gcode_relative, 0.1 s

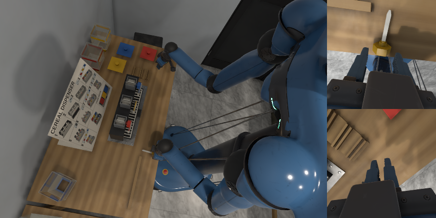R 461 -382 91, 16 -7 -98, -39 -92 0, 14. L 251 137 60, 4 1 -100, 16 -99 0, 51. Base. Camera 335 352 1179, -1 -39 -92, -90 -39 18

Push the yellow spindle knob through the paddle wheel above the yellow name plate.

T2 G91 G1 X-0.2 Y-0.1 Z-6.6 A0.0 B-0.1 C0.3 S51.2
